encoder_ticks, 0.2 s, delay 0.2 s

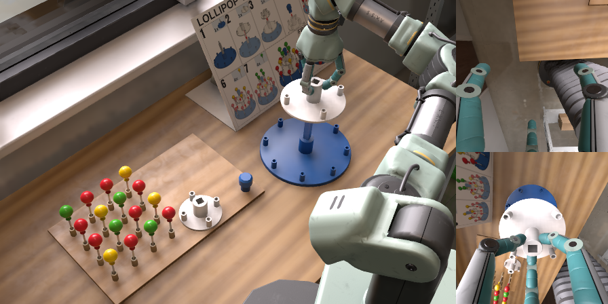R joints 101 106 -86 92 -141 132 -18, 226 -673 982, 0 0 -100, -72 70 0, 25, tips 0 -20 145, 19 11 146, -18 10 145. L joints 116 41 -90 113 -107 121 -59, 415 180 1103, 0 0 -100, 0 -100 0, 142, tips 0 82 147, 71 -41 147, -71 -41 147. Torso joints 338. Base. Camera 87 348 1887, 21 -64 -74, -95 -31 0
3196,3254,1070,3097,446,3550,1841,25,0,-20,145,19,11,146,-18,10,145,3362,2519,1026,3329,827,3428,1381,142,0,82,147,71,-41,147,-71,-41,147,338,0,0,2048

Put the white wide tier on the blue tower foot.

3222,3258,1002,3099,483,3478,1886,10,0,-6,139,1,0,136,-2,1,136,3362,2519,1026,3330,827,3428,1381,142,0,82,147,71,-41,147,-71,-41,147,338,0,0,2048
